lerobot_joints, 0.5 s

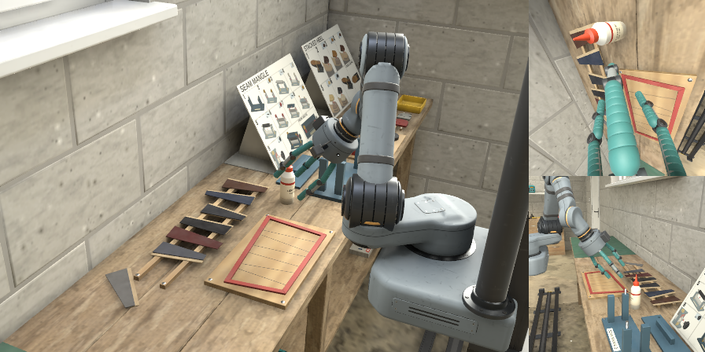R joints -39 112 25 118 46 50 -77, 459 -202 126, 61 2 -79, -66 -55 -52, 81. Torso joints 724. Base. Camera -41 1135 855, 36 -82 -45, -91 -41 3
{"j1.pos": -39.2, "j2.pos": 111.7, "j3.pos": 25.5, "j4.pos": 117.7, "j5.pos": 46.3, "j6.pos": 50.1, "j7.pos": -76.8, "grip.pos": 63, "t1.pos": 724.3, "forward.pos": 0.0, "left.pos": 0.0, "turn_left.pos": 0.0}

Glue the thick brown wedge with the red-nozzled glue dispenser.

{"j1.pos": -26.6, "j2.pos": 119.1, "j3.pos": 37.9, "j4.pos": 120.7, "j5.pos": 53.7, "j6.pos": 73.8, "j7.pos": -113.8, "grip.pos": 63, "t1.pos": 723.6, "forward.pos": 0.0, "left.pos": 0.0, "turn_left.pos": 0.0}
